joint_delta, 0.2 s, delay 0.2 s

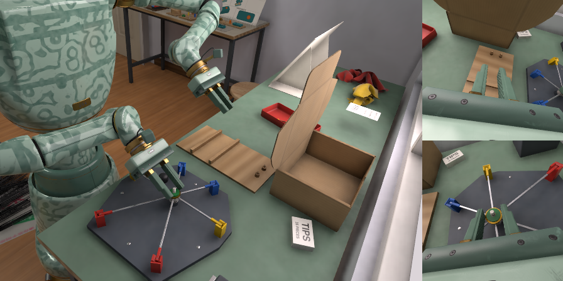R joints 54 18 -83 100 22 -98 -66, 539 -31 62, 82 -1 -57, 0 -100 1, 31. L joints 81 64 -102 134 30 -83 -63, 500 249 161, 82 0 -57, 1 -100 1, 20. Torso joints 298. Base. Camera 863 -413 596, -42 68 -60, 81 58 9

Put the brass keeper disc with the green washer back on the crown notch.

R499501500498501504500512 B500500500
